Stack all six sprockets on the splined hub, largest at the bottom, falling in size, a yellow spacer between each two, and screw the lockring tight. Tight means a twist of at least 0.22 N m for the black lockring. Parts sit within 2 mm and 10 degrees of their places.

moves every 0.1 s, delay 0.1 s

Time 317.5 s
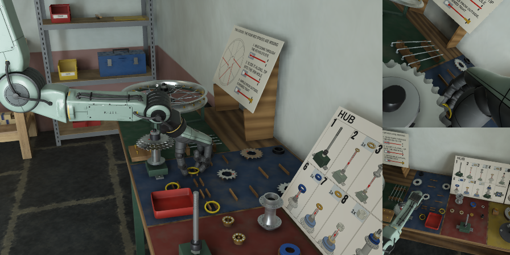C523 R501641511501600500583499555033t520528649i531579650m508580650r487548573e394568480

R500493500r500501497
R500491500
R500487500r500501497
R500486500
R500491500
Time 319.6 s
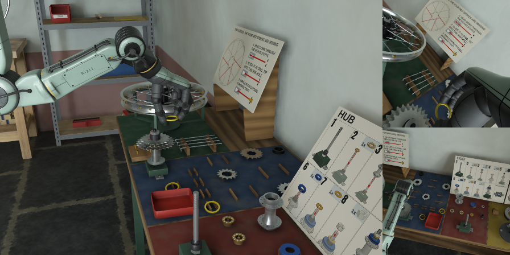C523 R484598514502600502581497558033t520528649i531579650m508580650r487552567e381569478

R479486504501498501500
R483492503
R488497502501499501500
R494500502
hold
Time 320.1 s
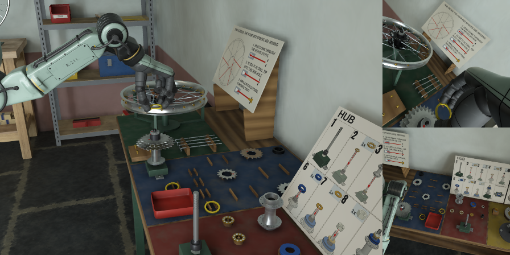C523 R473591516501600503580497560033t520528649i531579650m508580650r487552567e374569477

R500500500
hold
R500501500
R500505500e501505500
R500512500e501513500
R500520500e500519500
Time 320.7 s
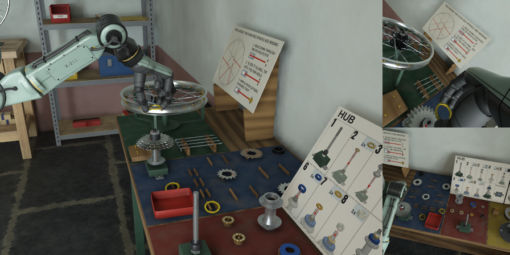C523 R473592516501600504580497560033t520528649i531579650m508580650r487552567e374570477

R500525500e499521500
R500526500e498521500
R500523500e499521500
R500520500e500521500
R500516500e502521500
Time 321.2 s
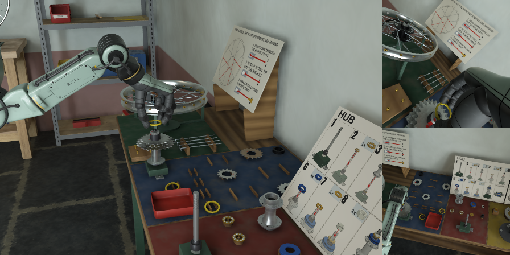C523 R473605516501600504580497560033t520528649i531579650m508580650r487552567e373581476

R500509500e503515501
hold
hold
hold
hold
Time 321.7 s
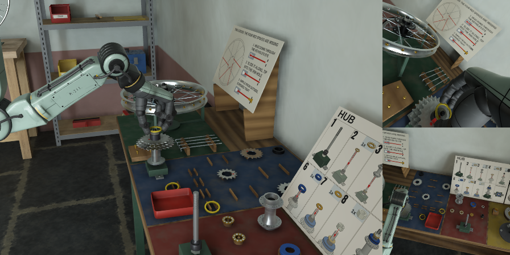C523 R473609516501600504580497560033t520528649i531579650m508580650r487552567e374587477

R499501500500500501500
R499502499
R499503499
R499504500
R500504500
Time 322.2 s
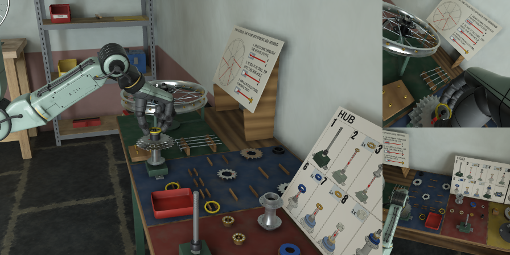C523 R472610516500600504580498560033t520528649i531579650m508580650r487552567e374587477

R500504500
R500504500
R500504500
R500504500
R500504500
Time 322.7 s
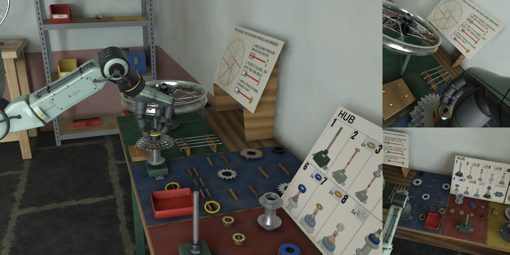C523 R472612516500600504580498560033t520528649i531579650m508580650r487552567e373587476

R500505500t500509498i500494498
R500504500
R500502500
hold
hold
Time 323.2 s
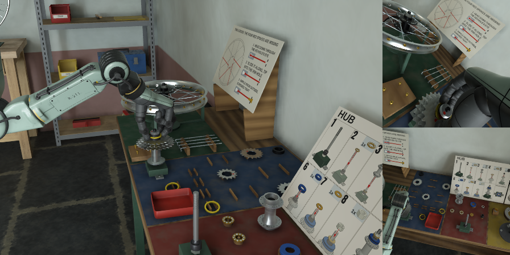C523 R472614516500600504580498560033t519528649i532578650m508580650r487552567e372587476

Rt501505500i499497500m500498500
Rt501500500i499500500m500499500
Rt500499500i500501500m500501500
hold
Rt500499500i500501500m500501500
Ri500501500m500502500
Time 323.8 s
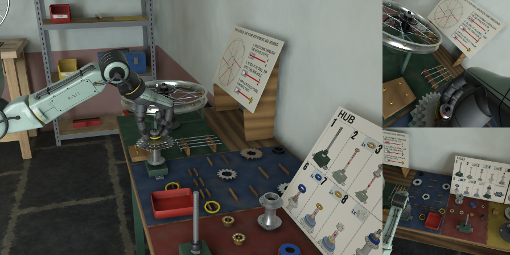C523 R472614516500600504580498560036t519526649i532580650m508582650r487552567e372587476

Rt500495500i500505500m500505500r500500501
Rt500493500i500511500m500509500r500498505
Rt500491500i500513500m500511500r500499506
Rt501492500i499512500m500511500r500499506
Rt501495500r500499506
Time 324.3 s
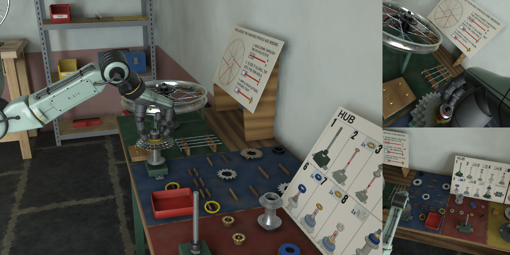C523 R472614516500600504580498560052t519519649i532590650m508591650r487551572e372587476

Rt500498500m500503500r500498505
Rr500498504
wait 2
Rr500500501
R500499500
R500498500
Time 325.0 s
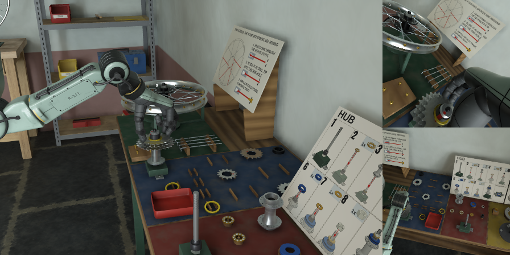C523 R472614516500600504580498560064t519514649i531597650m508597650r487548579e372587476

R500496500
R500493500
R503487501
R508479503500501500500
R520479507500503501500
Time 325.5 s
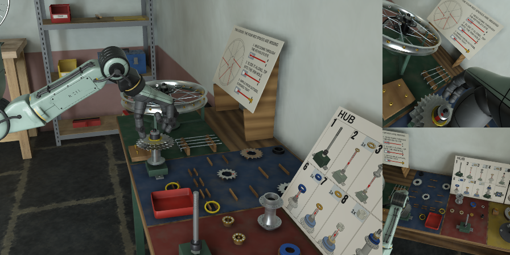C523 R473610516500600504580498560064t519514649i531597650m508597650r487548580e374587477

R534487511500504501500
R545496514499505500500
R551503516499506499500
R551508517499507499500
R550512516500507499500
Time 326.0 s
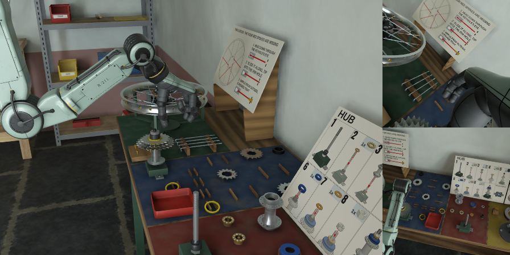C523 R492605522500600503584499554064t519515649i531597650m508597650r487548580e394586481

R550514516500507499500
R550517516499507499500
R549519516499506498500
R548520516500506498500
R546520515500506498500
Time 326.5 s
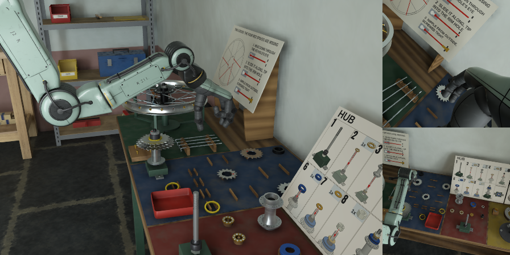C523 R520614531499600501590500543064t519515649i531597650m508597650r487548580e416580489

R543521514500506498500
R540521513499505498500
R536520511499505498500
R532520510500505498500
R524519508
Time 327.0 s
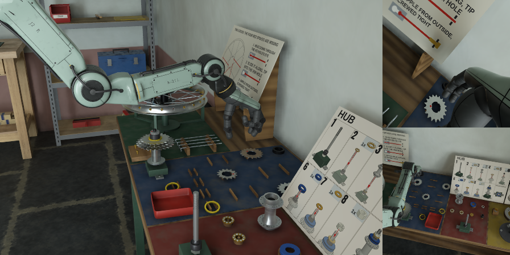C523 R543625538500600500594500533064t519515649i531597650m508597650r487548580e435570496

R517516505500502499500
R508510502
hold
R499501499
hold
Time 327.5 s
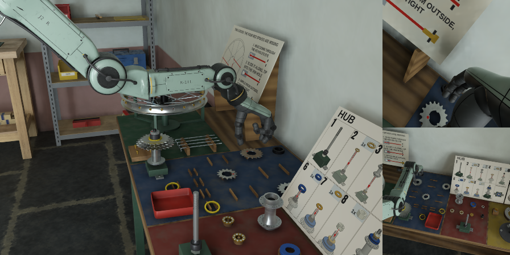C523 R551631541500600500595500530064t519515649i531597650m508597650r487548580e443564499

hold
hold
R501501500
hold
hold
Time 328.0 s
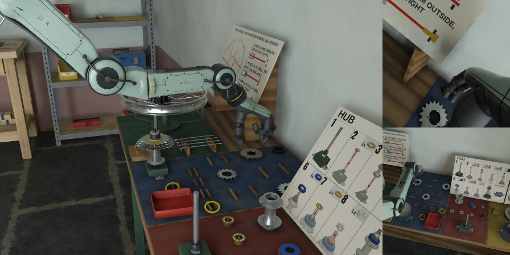C523 R551631540500600500595500530064t519515649i531597650m508597650r487548580e442564499

hold
R500505500
R500510500500500499500
R500512501
R500512501
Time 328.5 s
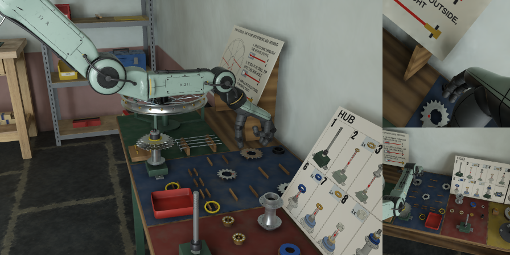C523 R551634540501600500595499530064t519515649i531597650m508597650r487548580e443564499

R501511500
R500510500
R500508500
R500506500
R500505500
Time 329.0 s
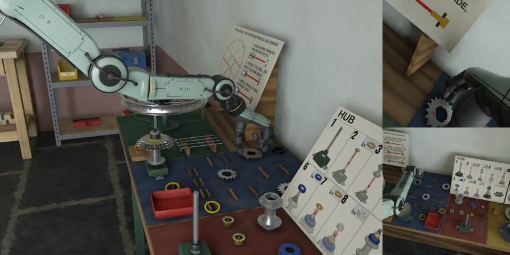C523 R551640541501600500595499530064t519515649i531597650m508597650r487548580e444562500

R500504500
hold
Rt501501500
hold
Rt501502500
Ri500498500
Rt500505500i500495500
hold
Ri500501500
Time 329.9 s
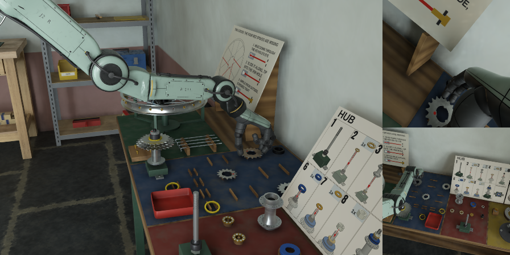C523 R551640541501600500595499530063t519514649i531596650m508597650r487548580e445562500

Ri500501500
R500502500
Rt501505500
hold
R499502499
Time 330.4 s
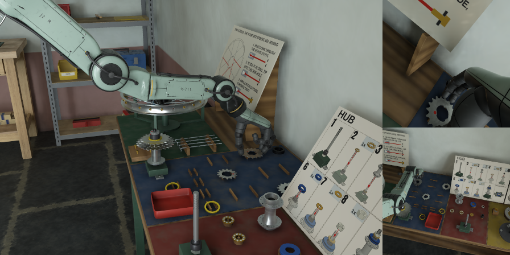C523 R552640541501600500595499530061t519517649i531597650m508597650r487548580e445562500

R499501499t500505500
hold
Rt500504500
R499501500t500504500
Rt500504500
R500501500t500504500
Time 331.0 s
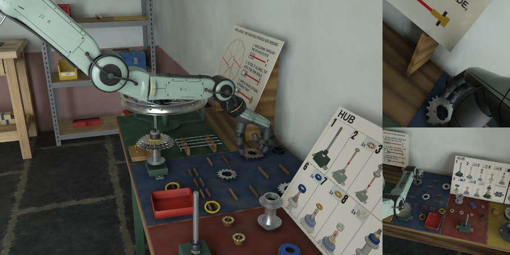C523 R551640541501600500595499530057t519521649i531596650m508598650r487548580e444562500

R500500500t500504500
Rt500504500
Rt500504500
R500500500t500502500i500499500
R500499500t501506498i500497499m500496499r500500498
Rt501510498i499495500m500494499r500500496
Rt501511498i499495500m500493499
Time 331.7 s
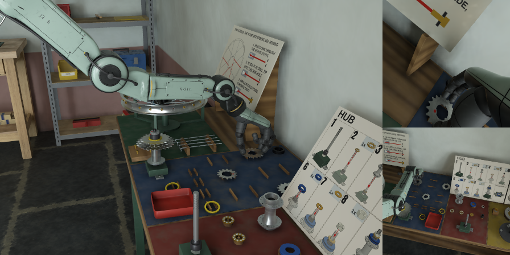C523 R551640541501600500595499530053t519525649i531594650m508599650r487549579e444562500

R500498500r500500496
R500497500i500496499r500500497
R500496500r500500497
R500494500r500501497
R500491500
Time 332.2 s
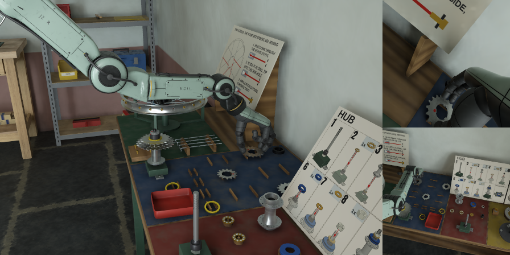C523 R551638541501600500595499530053t520525649i531594650m508598650r487549573e444563500

R500487500r500501497
R500486500
R500491500r500501497
hold
hold
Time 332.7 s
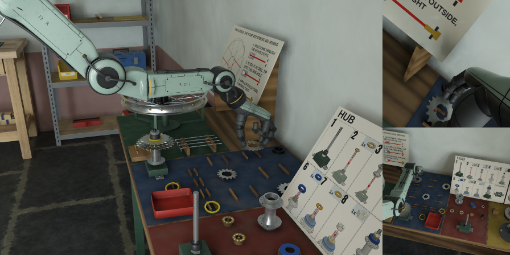C523 R551633541502600500595499530053t520525649i531594650m508598650r487550569e443564499

R494493498500498500500r500501499
R487486496500495500500
R479483493500492500500
R474482491500490500500
R467481489500488501500
